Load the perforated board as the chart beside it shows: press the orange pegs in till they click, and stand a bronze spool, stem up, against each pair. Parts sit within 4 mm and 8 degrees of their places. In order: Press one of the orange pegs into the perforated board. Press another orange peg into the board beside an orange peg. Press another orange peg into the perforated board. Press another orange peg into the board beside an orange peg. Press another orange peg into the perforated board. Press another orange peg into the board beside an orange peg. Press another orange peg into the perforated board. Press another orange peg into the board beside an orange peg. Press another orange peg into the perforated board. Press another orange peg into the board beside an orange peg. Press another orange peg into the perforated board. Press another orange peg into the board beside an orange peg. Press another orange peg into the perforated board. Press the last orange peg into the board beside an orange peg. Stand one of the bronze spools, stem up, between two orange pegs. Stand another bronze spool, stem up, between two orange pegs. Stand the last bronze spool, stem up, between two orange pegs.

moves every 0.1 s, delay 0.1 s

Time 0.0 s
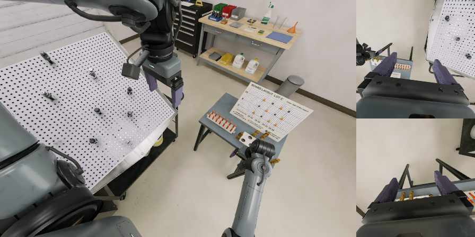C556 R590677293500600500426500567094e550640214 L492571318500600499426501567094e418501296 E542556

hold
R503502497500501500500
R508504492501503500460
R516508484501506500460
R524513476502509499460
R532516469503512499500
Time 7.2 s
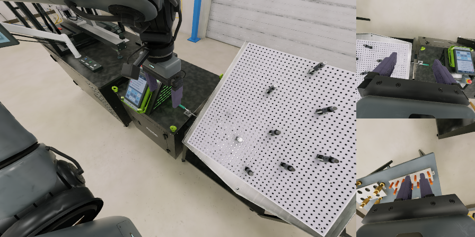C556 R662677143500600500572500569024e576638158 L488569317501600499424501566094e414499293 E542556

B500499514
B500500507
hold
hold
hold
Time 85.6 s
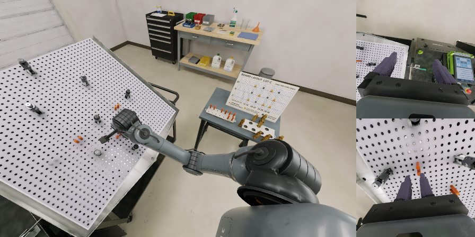C553 R432635330456587524424450542024e523644293 L421571201501600501450501413094e458501134 E440552

R545510543500503495500
R544512546501503494500
R544514548501503493500
R544514547501503493500
R544514546501502493500
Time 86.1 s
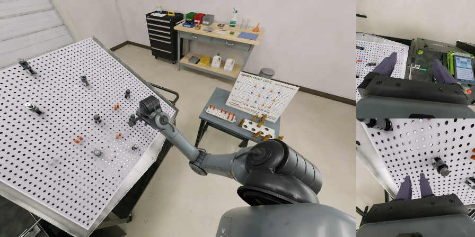C553 R456641355466590526422458546024e531647296 L421571201501600501450501413094e458501134 E440552

R545513546500502493500
R546513545500502493500
R547513544500502492500
R548514541499502492500
R549513540499501493500
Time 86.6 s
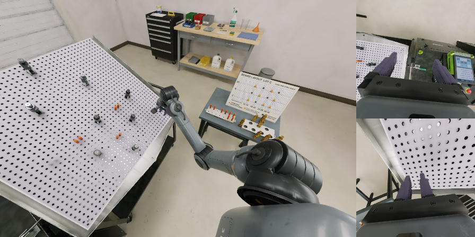C553 R481649380480594527419469549024e537646304 L421571201501600501450501413094e458501134 E440552

R551513538498501494500
R553513536497501494500
R554513534497501494500
R555512531497500494500
R556512528496500495500
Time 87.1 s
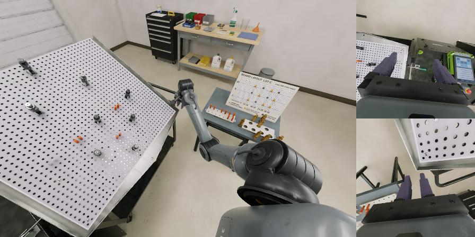C553 R510656400491597522416481551024e544642313 L421571201501600501450501413094e458501134 E440552

R557513526495500496500
R559513523495500497500
R560512520495500497500
R560512517495499497500
R561512515495499498500
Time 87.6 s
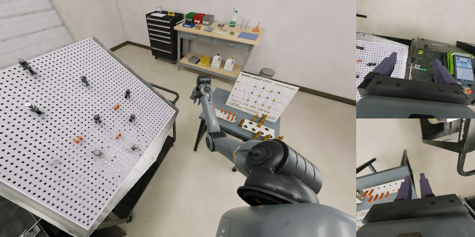C553 R543663413497599512415492552024e553637322 L421571201501600501450501413094e458501134 E440552

R562512512495499499500
R562512509496499499500
R561512507496499499500
R559513505496499499500
R553514503497499499500
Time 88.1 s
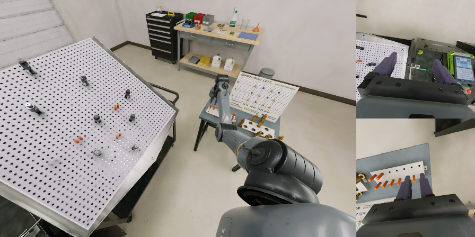C553 R580671419499600502414498550024e567629330 L421571201501600501450501413094e458501134 E440552

R544516502
R530520500499500499500
R518522500
R508518500
R502512500
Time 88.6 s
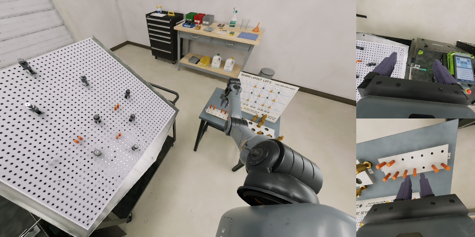C553 R595681420499600499413500550024e574625332 L421571201501600501450501413094e458501134 E440552

R499507500
hold
hold
hold
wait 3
R500508500
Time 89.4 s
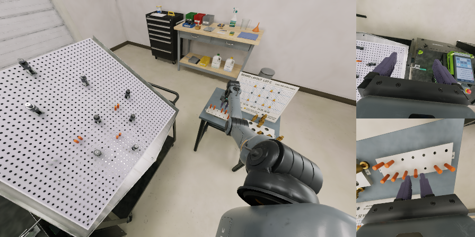C553 R595683420500600500413500550024e574626332 L421571201501600501450501413094e458501134 E440552

R501516500
R500519500
R500518500500500500476
R500513500
R500506500
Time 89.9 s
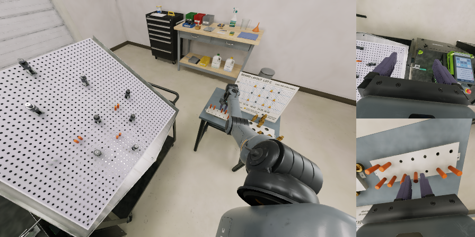C553 R595692420500600500413500550024e574624333 L421571201501600501450501413094e458501134 E440552

R500502501
hold
hold
R500494500
R499486500
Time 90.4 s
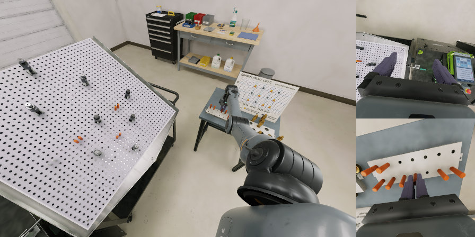C553 R595692420500600499413500550010e574624333 L421571201501600501450501413094e458501134 E440552

R496479500
R489476501500499501500
R475475502501499502500
R462474503502499503500
R450475502502499505500
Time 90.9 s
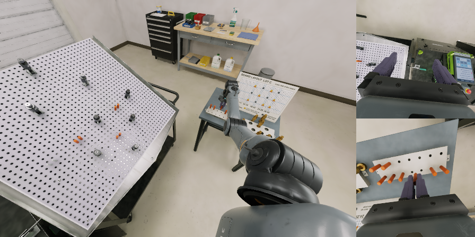C553 R587679421498600501413497549010e569628331 L421571201501600501450501413094e458501134 E440552

R444475502503500505500
R441476501503500505500
R440477498503500505500
R441478495504500505500
R441478493505500505500
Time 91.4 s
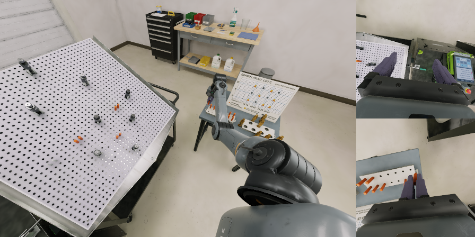C553 R555666420489599508413487548010e553632327 L421571201501600501450501413094e458501134 E440552

R441478491504500505500
R442477489504500506500
R443477486504500506500e470505487
R443477483504500506500e470504485
R444477481504500506500
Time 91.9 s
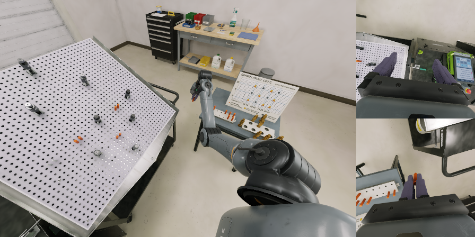C553 R520652413478596517416473547010e537635320 L421571201501600500450501413094e458501134 E440552

R445477479504500506500
R446478477503500506500
R446479474503500507500
R446479472503500507500
R447480471502499507500
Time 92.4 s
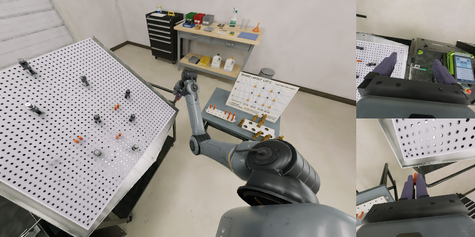C553 R493641400468592523420461545010e526637311 L421571201501600501450501413094e458501134 E440552

R448482470501499507500
R448484469501499506500
R450487469501498505500
R454492471501498505500
R460499478500498504500
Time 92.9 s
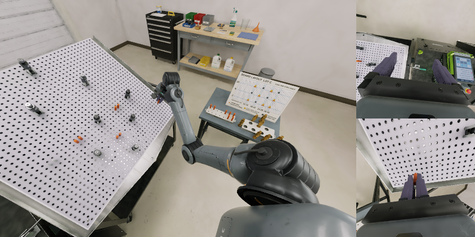C553 R462632382457587525424450541010e518637303 L421571201501600501450501413094e458501134 E440552

R466506486500499503500
R475512494
R484516500
R490515503500499500500
R494510503
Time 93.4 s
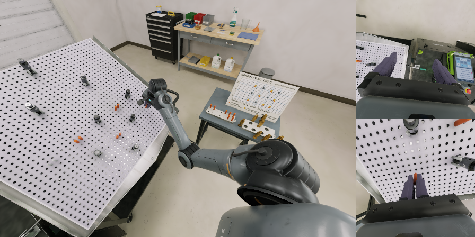C553 R450637378455586524424449541010e515637299 L421571201501600501450501413094e458501134 E440552

R497505502
hold
hold
hold
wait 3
R498504501
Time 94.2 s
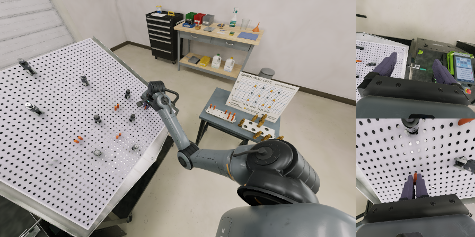C553 R449639379454586524424449540010e515637299 L421571201501600501450501413094e458501134 E440552

R495508502
R494509503
R495509503
R495509502
R495509502
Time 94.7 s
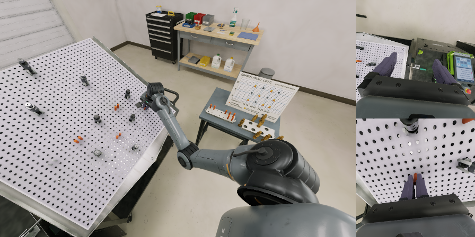C553 R447643380454586523424449540010e514637299 L421571201501600501450501413094e458501134 E440552

R497506502
R500501500
R500500500
hold
hold
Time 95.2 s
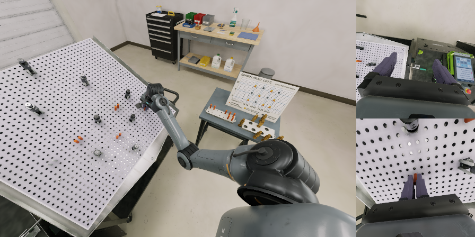C553 R446644380455586524424449540010e514637299 L421571201501600501450501413094e458501134 E440552

R500500500500500500514
hold
hold
hold
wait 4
R503493498
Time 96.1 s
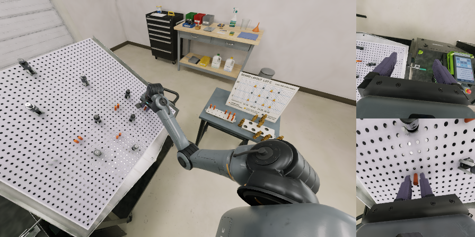C553 R446644380454586524424449540024e514637299 L421571201501600501450501413094e458501134 E440552

R507487496
R511483496
R516482497
R524486503500501499500
R533493510499501497500
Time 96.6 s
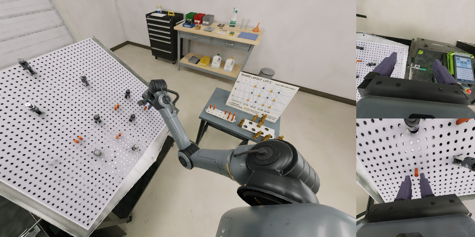C553 R454635379455586524424449541024e516638300 L421571201501600501450501413094e458501134 E440552

R543502519499501495500
R550509526499502494500
R553514528498502493500
R555516528498501493500
R555517528498501493500
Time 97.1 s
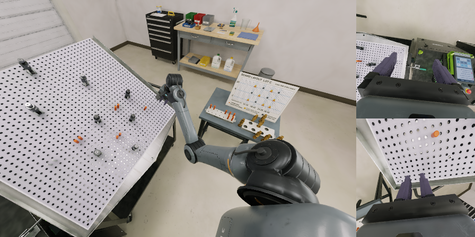C553 R484641394467591523420460544024e524639308 L421571201501600501450501413094e458501134 E440552

R556518527498502493500
R557518526498502493500
R557518524497501493500
R557517522497501494500
R558517521497501494500
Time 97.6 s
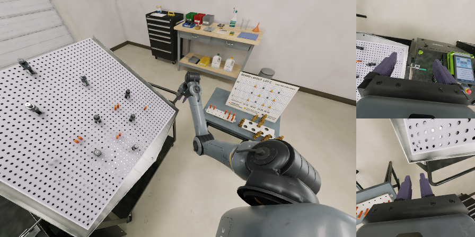C553 R513650407477596519417471548024e536638316 L421571201501600501450501413094e458501134 E440552

R559517518497501494500
R560516516497501494500
R561515514497501495500
R561515512496501495500
R561515510496500495500
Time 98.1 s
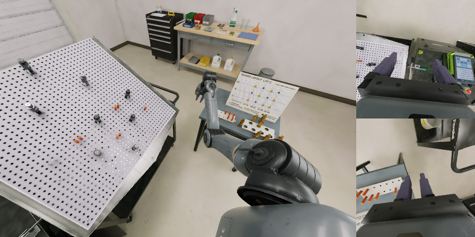C553 R546659416487598512415483550024e550635324 L421571201501600501450501413094e458501134 E440552

R562515508496500495500
R562514505496500496500
R562514502497500496500
R561516499497499496500
R559518497496499496500
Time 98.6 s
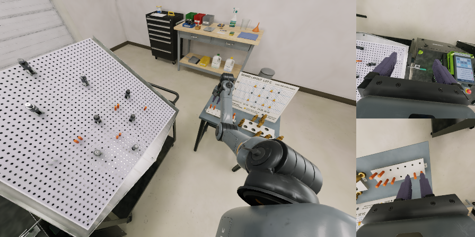C553 R580668418495600505414493550024e566631328 L421571201501600501450501413094e458501134 E440552

R553519495496499496500
R545520494498499497500
R531522494499500498500
R519523496499500498500
R508518499
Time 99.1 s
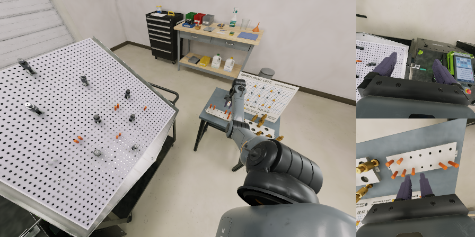C553 R601679416499600500413499550024e576628329 L421571201501600501450501413094e458501134 E440552

R502512500
R500506500
hold
R500500500
hold
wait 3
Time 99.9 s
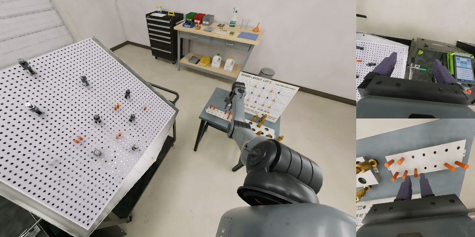C553 R602683416500600500413500549024e577628329 L421571201501600501450501413094e458501134 E440552

R500508500
R500517500
R499520499
R500518500500500500476
R500512500
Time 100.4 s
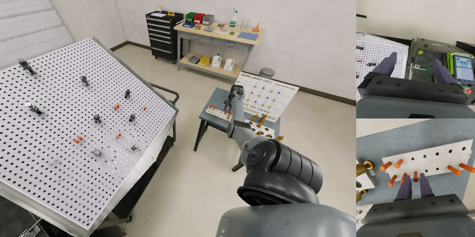C553 R602691416500600500413500549024e577628329 L421571201501600501450501413094e458501134 E440552

R500506501
R500503500
hold
hold
R500493500
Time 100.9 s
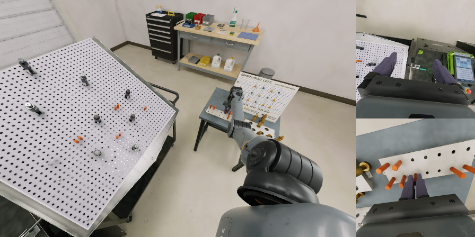C553 R602692416500600500413500549010e577627329 L421571201501600501450501413094e458501134 E440552

R499487500
R495487501500500501500
R488490503501500502500
R475489505502500503500
R463488506502500504500
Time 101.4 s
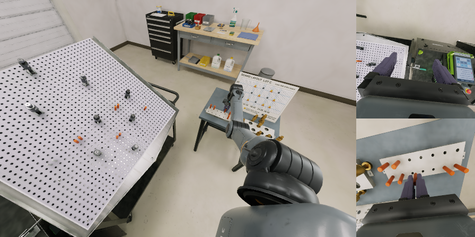C553 R596686417497600502413497550010e574629329 L421571201501600501450501413094e458501134 E440552

R450485506503500505500
R442482506504500506500
R438479503504500506500
R438477500504501506500
R439476497504501505500
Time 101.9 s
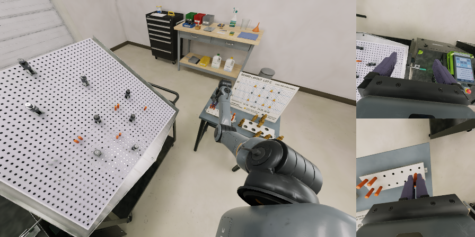C553 R565675419487599509414484549010e557634325 L421571201501600500450501413094e458501134 E440552

R439476494504500505500
R440476491504500505500
R441475488503500505500
R441475485503500505500e469504487
R442475483504500505500
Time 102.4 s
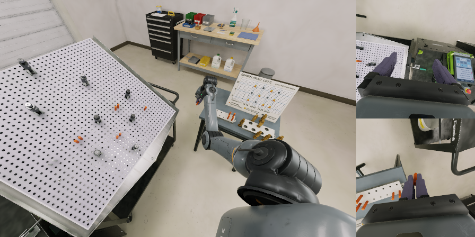C553 R532661413479596517417473548010e541638318 L421571201501600501450501413094e458501134 E440552

R443475479503499506500
R444474477503499506500
R445474475503499506500
R445476472502499507500
R446476470502499507500
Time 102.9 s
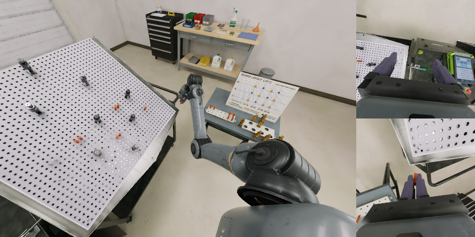C553 R501647399468592522420461545010e528640308 L421571201501600501450501413094e458501134 E440552

R447476468502499507500
R448477467501499507500
R448479466501499507500
R448481465501498506500
R449484466500498506500
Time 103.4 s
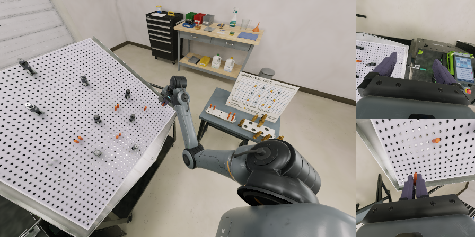C553 R472634380456587524424450542010e519641298 L421571201501600501450501413094e458501134 E440552

R453490473
R458495482500499502500
R465503494501499500500
R473509502501499499500
R482512506501500499500
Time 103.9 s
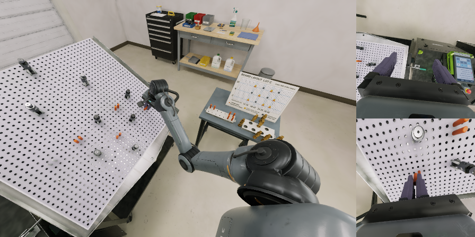C553 R450634372454586524425448541010e516639297 L421571201501600501450501413094e458501134 E440552

R489513506
R493513505
R495510503
R498505502
hold
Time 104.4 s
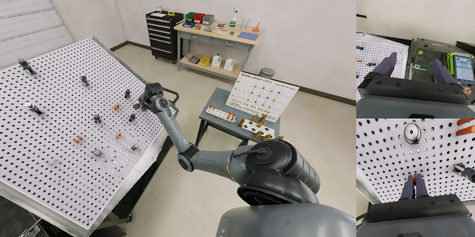C553 R446639375454586524425448541010e515639297 L421571201501600501450501413094e458501134 E440552

hold
R500500500
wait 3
R497504501
R495509502
R495510502
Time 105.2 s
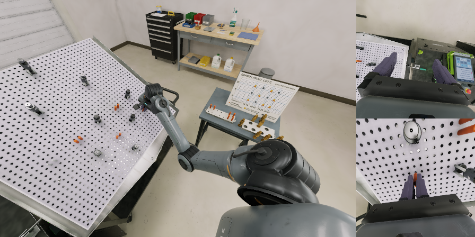C553 R445641375454586524425448541010e515639297 L421571201501600501450501413094e458501134 E440552

R496509502
R495509502
R495510502
R497507501
R500501500
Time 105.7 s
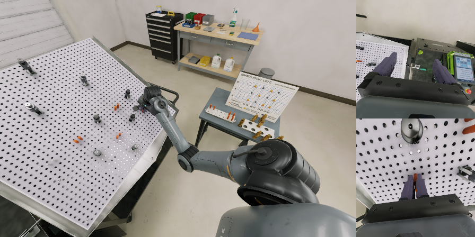C553 R444644376454586524425448541010e515639297 L421571201501600501450501413094e458501134 E440552

hold
hold
R499500500500500499514
hold
hold
hold
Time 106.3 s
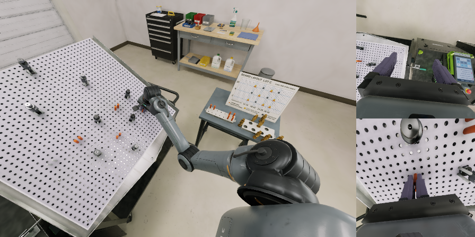C553 R444644376455586524424449541010e515638297 L421571201501600501450501413094e458501134 E440552

hold
R500500500
hold
hold
R503494498
R507488496
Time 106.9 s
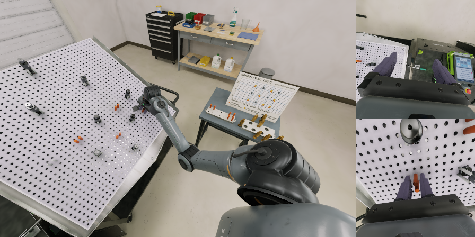C553 R444644376455586524424449541024e515639297 L421571201501600501450501413094e458501134 E440552

R511483496
R515481497
R523485503500500499500
R532493510499501497500
R541502518499501496500
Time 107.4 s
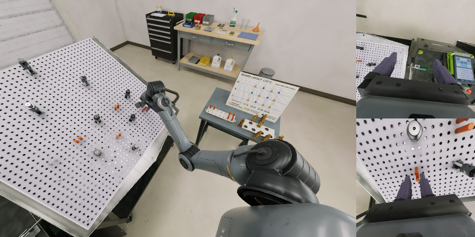C553 R453635376456586525424450541024e517639299 L421571201501600501450501413094e458501134 E440552

R548508524499502495500
R552513527498502494500
R553516528498502493500
R554518528498502493500e516502512
R555518527498502493500e516501512
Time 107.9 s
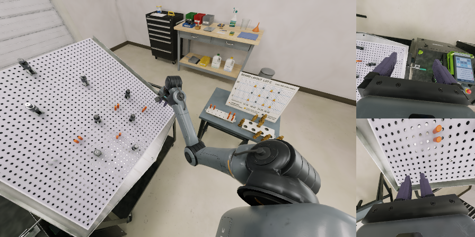C553 R480641390466591523421459545024e525640306 L421571201501600501450501413094e458501134 E440552

R555518525498502493500
R556518524498502493500
R557518522498501494500
R557517521498501494500
R558517519498502494500
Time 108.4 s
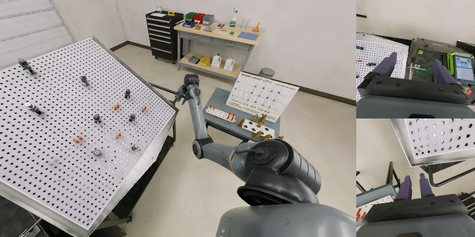C553 R511651403478595520418471548024e536640313 L421571201501600501450501413094e458501134 E440552

R559516517497502494500
R559515515497501494500
R560514514497501495500
R560513512497501495500
R561512510497500495500
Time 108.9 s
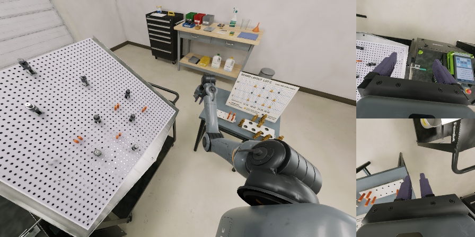C553 R544660412488598515416482552024e550638320 L421571201501600501450501413094e458501134 E440552

R561512507497500495500
R561512506497500496500
R561512503496500496500
R561511501496500496500
R561512498496499497500
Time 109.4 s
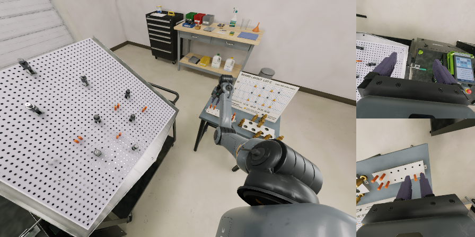C553 R578667416496600508415492553024e566634326 L421571201501600501450501413094e458501134 E440552

R558514495496498497500
R551517493497498498500
R543519492497498498500
R530521492
R518522494499499499500
